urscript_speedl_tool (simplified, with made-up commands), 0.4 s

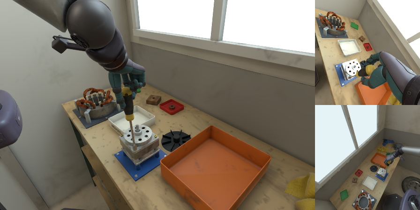R -100 238 437, 0 100 0, 24 0 97, 38, tips 15 20 124, 24 73 125, 6 73 125, -10 40 66, -21 39 60. Base. Camera 1360, -3 51 86, 100 5 0

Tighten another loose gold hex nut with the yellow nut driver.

speedl(in_tool([-0.001, 0.000, 0.001, 0.00, 0.00, 0.00]), a=5)
rq_move(178)
set_thumb([0.000, 0.010, 0.000])
set_index([-0.001, -0.012, 0.000])
set_middle([0.000, -0.012, 0.000])
set_ring([0.000, 0.000, 0.000])
set_little([0.000, 0.000, 0.000])
set_base([0.000, 0.000, 0.000])
